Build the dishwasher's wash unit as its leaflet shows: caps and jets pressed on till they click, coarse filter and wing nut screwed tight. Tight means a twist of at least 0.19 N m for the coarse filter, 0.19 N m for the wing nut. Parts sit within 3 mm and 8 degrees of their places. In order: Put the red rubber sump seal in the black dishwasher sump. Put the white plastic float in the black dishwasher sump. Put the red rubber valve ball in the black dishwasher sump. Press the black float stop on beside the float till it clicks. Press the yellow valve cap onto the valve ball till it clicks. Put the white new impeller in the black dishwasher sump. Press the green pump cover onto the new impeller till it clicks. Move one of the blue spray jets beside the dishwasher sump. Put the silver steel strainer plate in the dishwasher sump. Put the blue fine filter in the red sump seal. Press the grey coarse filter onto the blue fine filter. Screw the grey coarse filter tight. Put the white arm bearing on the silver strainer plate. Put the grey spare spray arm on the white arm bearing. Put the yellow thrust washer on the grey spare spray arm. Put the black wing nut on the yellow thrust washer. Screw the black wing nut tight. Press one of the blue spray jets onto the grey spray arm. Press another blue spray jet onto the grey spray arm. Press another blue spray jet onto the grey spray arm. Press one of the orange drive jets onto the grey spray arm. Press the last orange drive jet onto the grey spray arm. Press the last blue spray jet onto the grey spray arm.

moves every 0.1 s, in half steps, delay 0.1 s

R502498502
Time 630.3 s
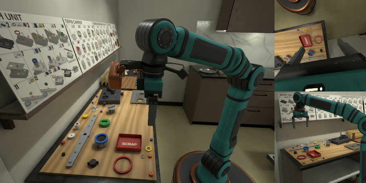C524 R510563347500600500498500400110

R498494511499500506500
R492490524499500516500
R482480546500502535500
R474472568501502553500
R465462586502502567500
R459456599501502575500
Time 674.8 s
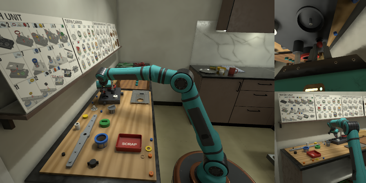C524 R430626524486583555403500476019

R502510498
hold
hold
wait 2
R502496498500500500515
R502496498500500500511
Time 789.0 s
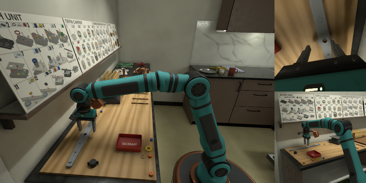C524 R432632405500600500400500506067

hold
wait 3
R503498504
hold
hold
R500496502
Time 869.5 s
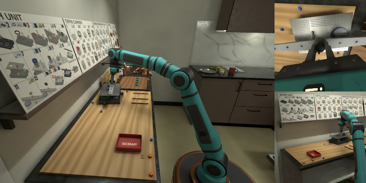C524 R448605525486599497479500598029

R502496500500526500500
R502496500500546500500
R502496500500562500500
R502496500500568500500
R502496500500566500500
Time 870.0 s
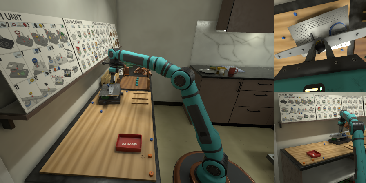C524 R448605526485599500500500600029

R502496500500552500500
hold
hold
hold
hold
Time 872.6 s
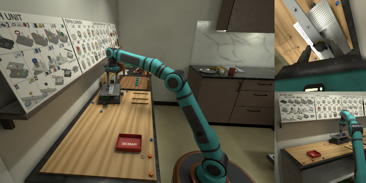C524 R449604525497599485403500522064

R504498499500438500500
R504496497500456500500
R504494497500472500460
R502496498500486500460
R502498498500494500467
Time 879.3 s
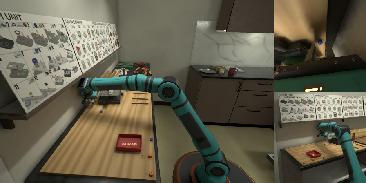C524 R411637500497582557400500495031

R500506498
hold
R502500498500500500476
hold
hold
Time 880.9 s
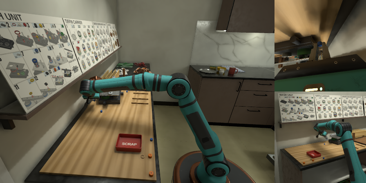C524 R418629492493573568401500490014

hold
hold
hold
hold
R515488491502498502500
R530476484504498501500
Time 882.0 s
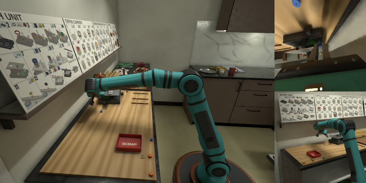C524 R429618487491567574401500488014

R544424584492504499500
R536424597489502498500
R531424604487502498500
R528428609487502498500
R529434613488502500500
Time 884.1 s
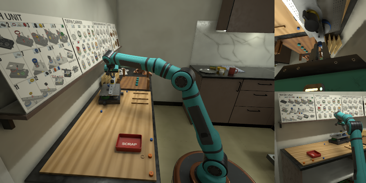C524 R447599544497583556400500495014

R502522500
R500526500
R502524500
R502518498
R502514498
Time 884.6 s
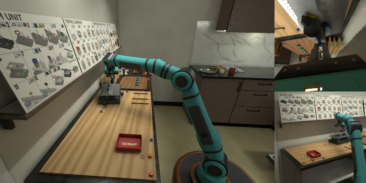C524 R447603544497583556400500495014

R502512498
R502512498
R504510497
R504508497
R504506497
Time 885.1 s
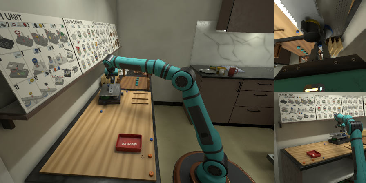C524 R447606544497582557400500495014

hold
R502504498
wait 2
R502498498
R502494498
R502488498
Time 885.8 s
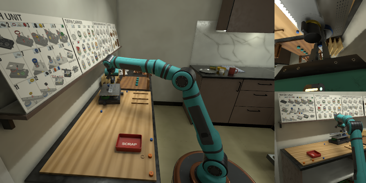C524 R447606544497582557400500495014

R502486498
R502486498
hold
hold
hold
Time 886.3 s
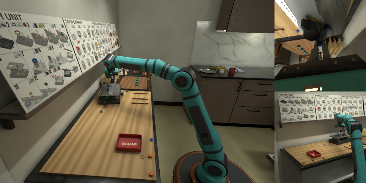C524 R447605544497583556400500495014

R502498498
R502500498
R502502498
R504500497500500500515
R504500497500500500511
hold
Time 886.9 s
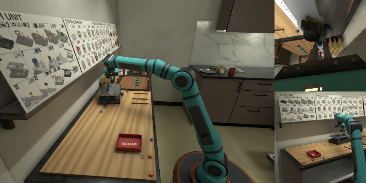C524 R447605544497583556400500495019

hold
R502494498
R502478498
R505462493
R513450479498498500500
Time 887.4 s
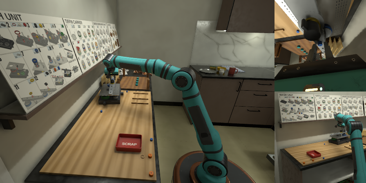C524 R447605544497583556400500495025

R523446459496494501506
R535452437494492499500
R547462414492490499500
R556480394489488498500
R563494379487486498500
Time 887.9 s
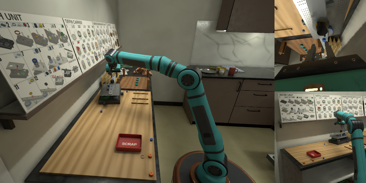C524 R453596533495585553400500491031

R566506370486484499500
R568514368483484497500
R569520366483484497500
R570524368483484497500
R569526366483484497500
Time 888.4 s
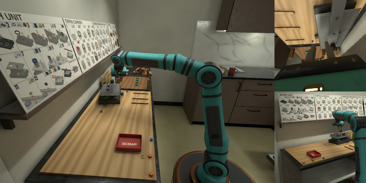C524 R464597510491589545402500481031

R570528368483486495500
R570528368483486495500
R568530368483484495500
R570530368483484495500
R570532368485484495500
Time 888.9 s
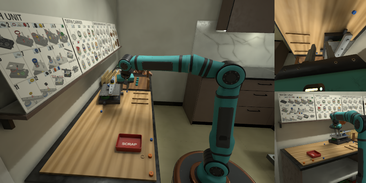C524 R478604483490594534404500471031

R570532368485486495500
R570534368484486493500
R568536368482484493500
R568538368484484493500
R568538370484484493500
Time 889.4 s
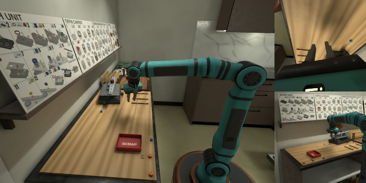C524 R492612454490597522409500459031

R570538369484484493500
R568540372484486493500
R568540372484486493500
R568542372484486493500
R568544372486484490500
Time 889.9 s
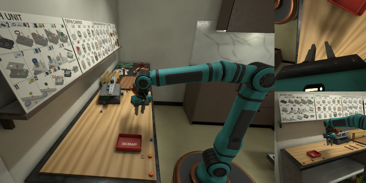C524 R505620428493599512413500450031

R569544374486484490500
R565544378486486490500
R558540394486488492500
R547536412489490494500
R532528441
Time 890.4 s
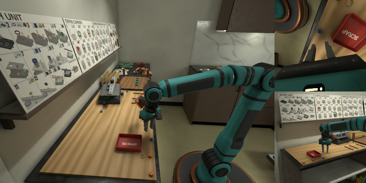C524 R518629404498600503419500442031

R520520464495496497500
R509512484
hold
R502504498
hold
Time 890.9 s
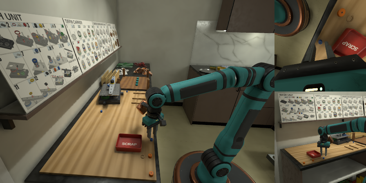C524 R521633397500600500420500440031

hold
R502498500
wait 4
R502498502
R503498504
hold
hold
hold
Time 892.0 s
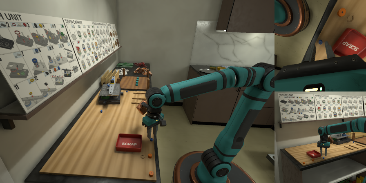C524 R521633398500600500420500440031

R500508500
R500516500
R500526500
R500530502
R502528502
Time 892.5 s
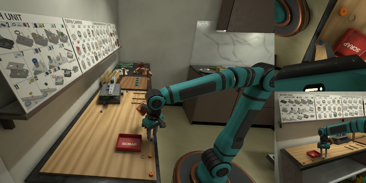C524 R521636398500600500420500440031

R502522502
R502514500
hold
R502502500
hold
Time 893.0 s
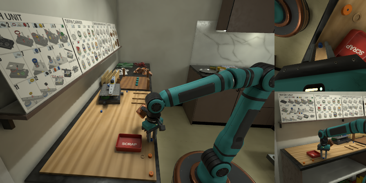C524 R521640398500600500420500440031

R502498500500500500476
hold
hold
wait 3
R502492500
R502482500
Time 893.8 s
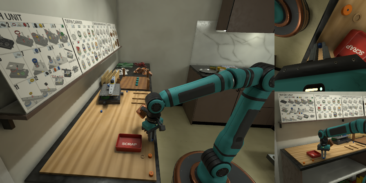C524 R521640398500600500420500440014

R502464502
R502448502
R502440502
R502442500
R502454500
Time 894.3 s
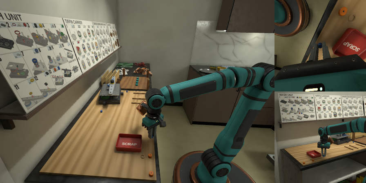C524 R521634398500600500420500440014

hold
hold
hold
hold
R489492516
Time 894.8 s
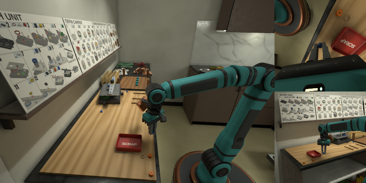C524 R521628398500600500420500440014

R474486535
R453478563
R436472587
R425468605
R419466614
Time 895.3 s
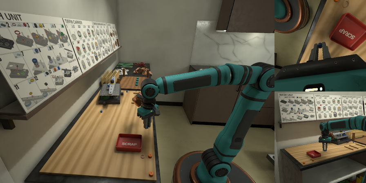C524 R513625408500600499420500440014

R418464619
R418464619
R418464619
R416464619
R416462619
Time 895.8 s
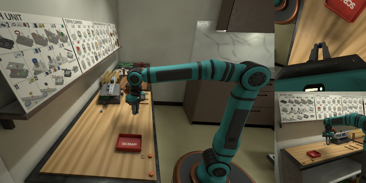C524 R498619429500600499420500440014

R416462619
R418462619
R418462619
R418460619
R417460617
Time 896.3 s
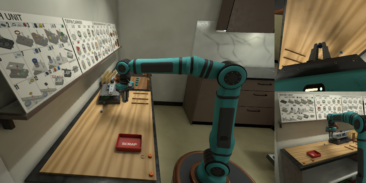C524 R479610456500600500420500440014

R417460617
R417462617
R415466615
R416470609
R424478597
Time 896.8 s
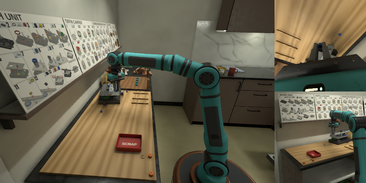C524 R462603480500600500420500440014

R437484578
R457490553
R473494531
R486498515
R493498507
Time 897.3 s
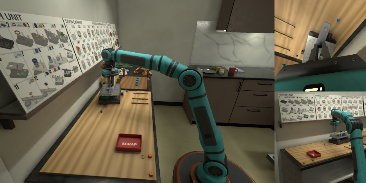C524 R452601494500600500420500440014

R498498502
R500498500500500502500
hold
hold
hold
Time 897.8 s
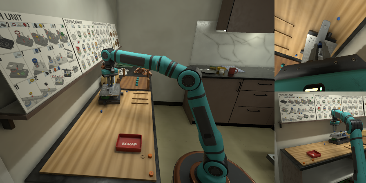C524 R451601495500600500420500440014

hold
hold
R504496497
R503496495
hold
hold
R502496498
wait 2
R504508499
R504520499
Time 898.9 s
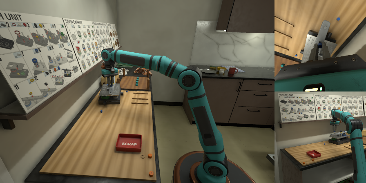C524 R451601494499600500420500440014

R504524499
R502522500
R502516500
R502514500
R502512498
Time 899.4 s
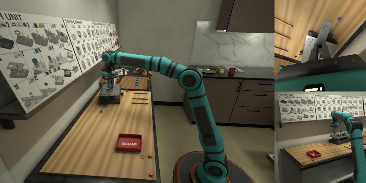C524 R451606495499600500420500440014

R502512498
R502512498
R502510498
hold
R502506500
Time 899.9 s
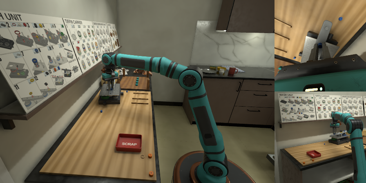C524 R451608494499600500420500440014

R502504500
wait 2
R502498500
R502492500
R502486500
R502482500
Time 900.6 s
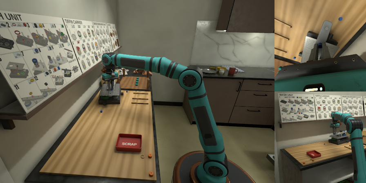C524 R451608494499600500420499440014

R504480499
R504480497
R504484497
hold
hold
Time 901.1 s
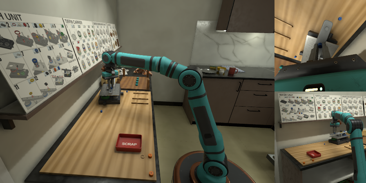C524 R451606495499600500420499440014

R502494498
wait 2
R502500498
R502506498
R502506498
R502506498500500498514
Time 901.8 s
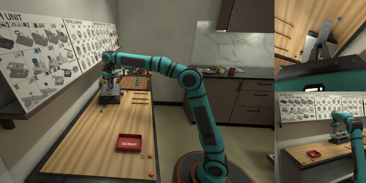C524 R451606495499600500420500440014

R502502498500500498511
hold
hold
R504494497
R504482497
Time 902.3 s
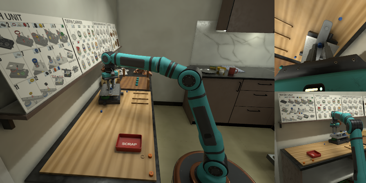C524 R451607495500600500420500440025

R505468493500498500500
R508462476500496500500
R512464455500492500506
R516474430500488500500
R515488412498482500500
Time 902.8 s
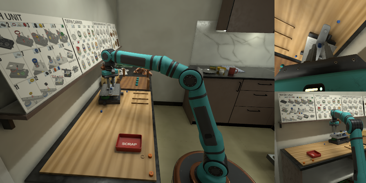C524 R452602492500600500421500438026

R509506391498474498500
R498520378498466498500
R487536380498458498500
R473550395498452498500
R459568428500442500500
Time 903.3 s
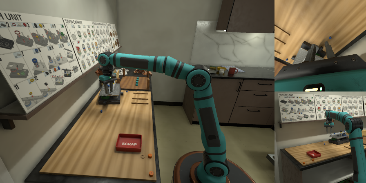C524 R452604471501600499435500424031

R444584459500434502500
R437598487501428504500
R434602506501428504500
R446594516499438504500
R462578517498452502500
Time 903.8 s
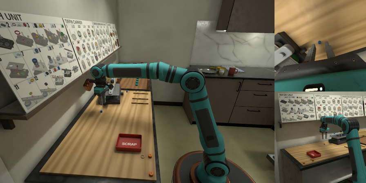C524 R441621463501600500475500403031

R480552514500470502500
R489532508500484502500
R497516505500492502500
R498508502
hold
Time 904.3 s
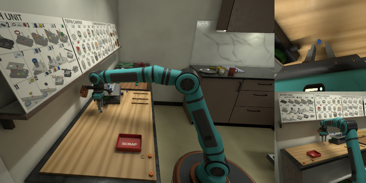C524 R436633466500600500498500400031

R502500498
hold
hold
hold
R504506501
R507516503
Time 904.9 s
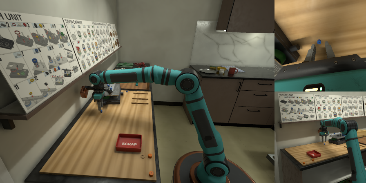C524 R436633466500600500498500400031

R507526503
R504528501
R502526502
R502520500
R502512500
